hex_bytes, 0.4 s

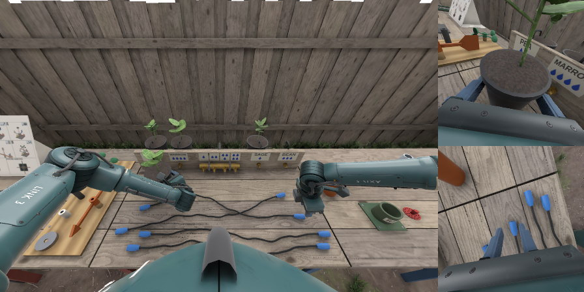R 326 535 256, 28 96 -3, -8 0 -100, 33. L -253 534 385, -66 36 65, 70 1 71, 97. Base. Head 0 41. Camera 609, 0 66 75, 100 0 0

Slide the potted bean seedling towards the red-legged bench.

800800800800800800B2D8A364F99D80080080022E800800800800800
